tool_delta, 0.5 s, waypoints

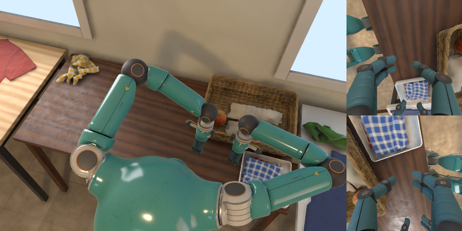R 280 1111 589, 0 100 0, -51 0 -86, 32, tips 0 -26 146, 12 24 146, -12 24 147. L 138 1110 640, -1 100 0, 52 1 85, 34, tips 0 26 146, 12 -25 146, -12 -25 146. Base. Camera 2050, 1 81 58, 100 -2 0

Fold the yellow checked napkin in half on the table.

R500500500500500500501t500500500i500500500m500500500 L500500500500500500499t500500500i500500500m500500500 B512583500
